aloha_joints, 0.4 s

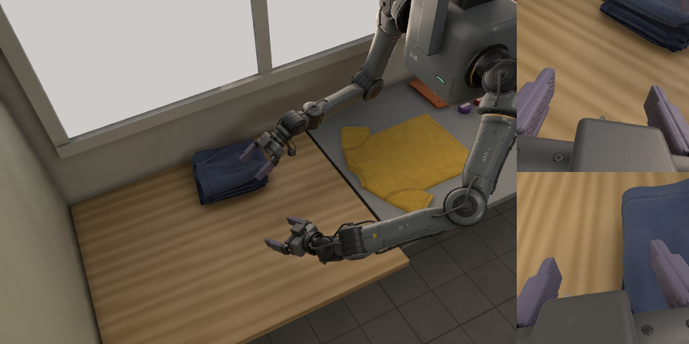R joints 6 8 -17 97 2 -41 10, 630 -151 153, 85 14 -50, 16 -99 0, 94. L joints 49 37 -67 63 -28 26 41, 647 133 140, 40 -82 -41, -90 -44 0, 94. Torso joints 513. Base. Camera 939 963 1355, -20 -66 -73, -92 37 -9
[0.851, 0.640, -1.167, 1.107, -0.495, 0.447, 0.724, 1.00, 0.110, 0.137, -0.293, 1.685, 0.028, -0.718, 0.181, 1.00, 0.513, 0.000, 0.000, 0.000]

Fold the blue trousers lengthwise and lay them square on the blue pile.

[0.852, 0.640, -1.167, 1.106, -0.495, 0.448, 0.724, 1.00, 0.110, 0.137, -0.292, 1.685, 0.026, -0.717, 0.182, 1.00, 0.513, 0.000, 0.000, 0.012]
